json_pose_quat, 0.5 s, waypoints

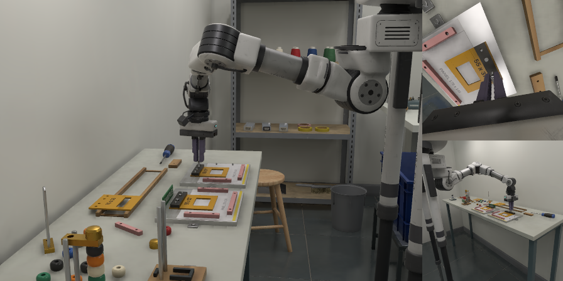R 686 -239 55, 1 0 -100, 98 -19 1, 8. Base. Camera 429 1196 425, 15 -97 -21, -99 -15 -1
{"arm": {"position": [0.686, -0.239, 0.055], "rotation": [0.002, 0.772, 0.635, 0.003], "gripper": 0.008}, "base": [0.000, 0.000, 0.000]}

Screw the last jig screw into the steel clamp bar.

{"arm": {"position": [0.688, -0.240, 0.055], "gripper": 0.000}}
